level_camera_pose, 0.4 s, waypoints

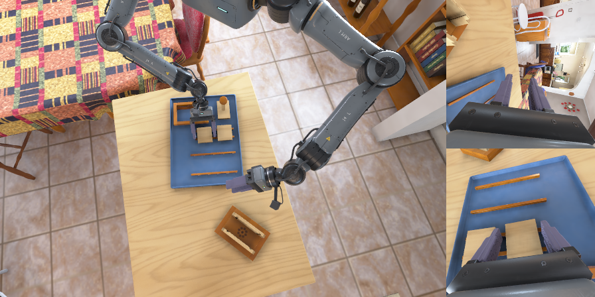R -87 1042 399, 9 68 -72, -99 2 -10, 80. L 30 828 129, -89 43 -15, -45 -88 18, 34. Base. Camera 1079, 0 95 30, 100 0 0
R478760350509568428401502490080 L507707282411543485455412518034 B500500500

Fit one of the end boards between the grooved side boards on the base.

R478762350509568428401502490040
